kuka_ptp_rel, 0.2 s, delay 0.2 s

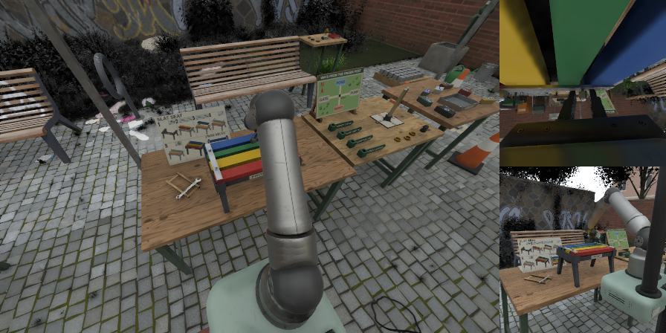R joints 14 48 1 85 -76 46 -62, 665 -311 270, 21 -77 -61, 96 26 0, 24. Torso joints 571. Camera 5 120 861, 62 -25 -75, -37 -93 0

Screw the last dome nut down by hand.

PTP_REL {A1 8.27, A2 -0.58, A3 8.40, A4 -3.44, A5 11.78, A6 -0.65, A7 -18.39}
